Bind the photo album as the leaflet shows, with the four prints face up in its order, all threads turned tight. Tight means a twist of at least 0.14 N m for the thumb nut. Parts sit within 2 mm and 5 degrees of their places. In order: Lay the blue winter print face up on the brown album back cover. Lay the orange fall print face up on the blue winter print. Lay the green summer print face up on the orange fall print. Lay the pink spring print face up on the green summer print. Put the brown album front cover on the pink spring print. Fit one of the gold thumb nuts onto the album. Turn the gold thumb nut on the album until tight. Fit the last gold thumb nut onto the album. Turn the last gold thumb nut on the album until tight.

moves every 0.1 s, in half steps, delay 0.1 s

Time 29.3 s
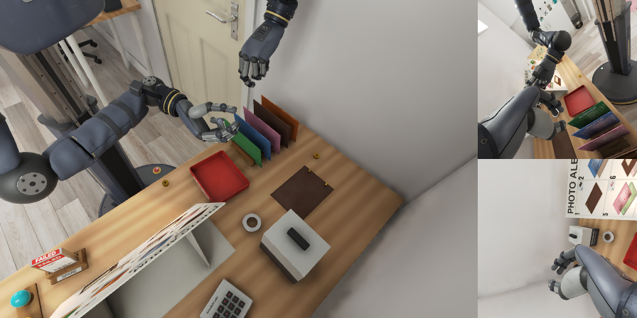C556 R502602343595468498518558421018t515531624i523564626m506563625r490540566l479539560e409603303 L517605383510599496574495567015t515468624i523439626m506438626r490460566l479461559e491573462

hold
hold
R500504500 L500504500
R500512500e500512500 L500512500e500512500
R500524500e502526500 L500524500e502526500
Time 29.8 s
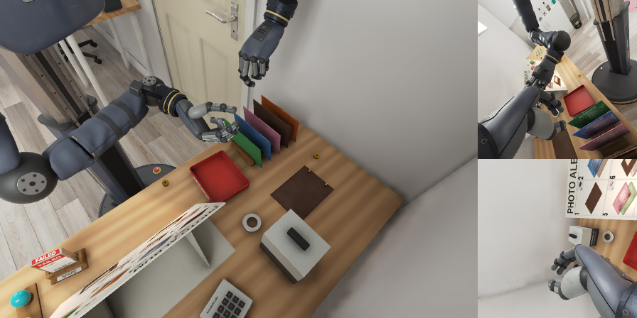C556 R502603343595468498518558421018t515531624i523564626m506563625r490540566l479539560e409603303 L517606383510599495574495567015t515468624i523439626m506438626r490460566l479461559e490573462

R500536500e502538498 L500536500e502536500
R500546500e500542500 L500546500e500542500
R500552500e498544502 L500552500e498546500
R500550500e498544502 L500550500e498546500
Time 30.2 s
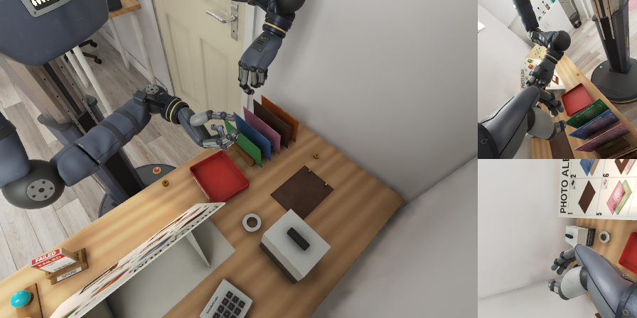C556 R503612343595468498518558421018t515531624i523564626m506563625r490540566l479539560e409613303 L517615383510599495574495567015t515468624i523439626m506438626r490460566l479461559e490583462

R500544500e500542500 L500544500e500544500
R500540500e500542500 L500540500e500542500
R500540500e500542500 L500540500e500542500
R500540500e500542500 L500542500e500542500
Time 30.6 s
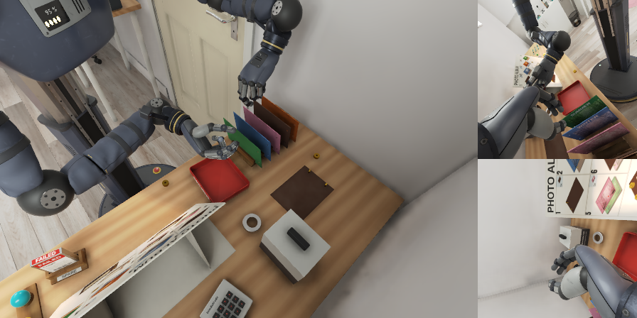C556 R503621343595468498518558421018t515531624i523564626m506563625r490540566l479539560e409620303 L517624383510599495574495567015t515468624i523439626m506438626r490460566l479461559e490590462

R500540500e500542500 L498540500e500540500
R500542500e500542500 L498542500e500540500
R500540500e500542500 L500540500e500540500
R500540500e500542500 L500540500e500542498
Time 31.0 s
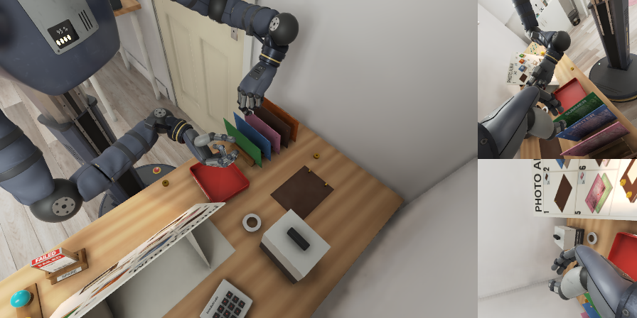C556 R503631343595468498518558421018t515531624i523564626m506563625r490540566l479539560e409631303 L516634383510599495574495567015t515468624i523439626m506438626r490460566l479461559e490601462

R500540500e500542500 L500540500e500542500
R498540500e500542498 L500540500e500540500
R498532500e502540498 L500532500e502538500
R500518500e502530498 L500518500e504528498
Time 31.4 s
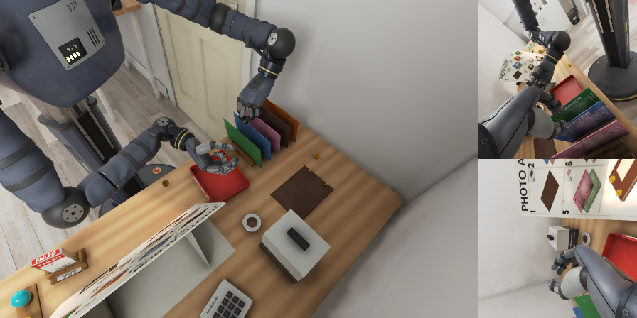C556 R502640343595468498518558421018t515531624i523564626m506563625r490540566l479539560e409640303 L517643383510599495574495567015t515468624i523439626m506438626r490460566l479461559e490610462

R500506500 L500506500
hold
hold
hold
